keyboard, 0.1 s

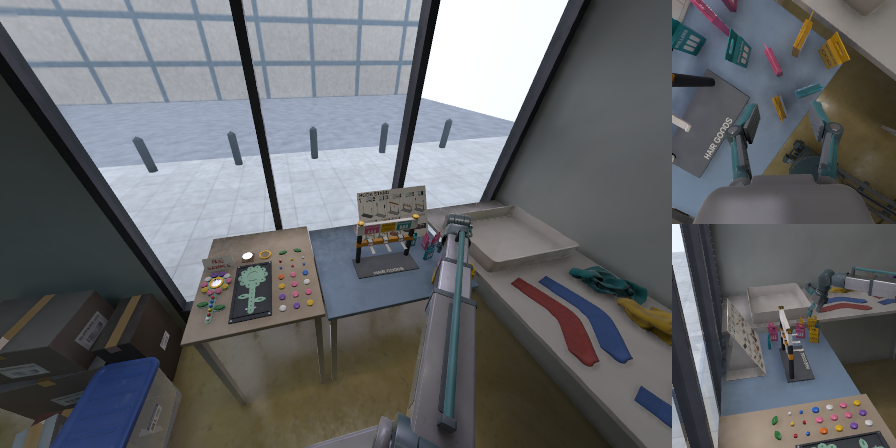R 490 686 707, 25 92 29, 75 1 -66, 64. Base. Camera 823, 0 60 80, 100 0 0

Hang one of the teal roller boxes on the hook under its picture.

> d8 f14 s12 i1 q4
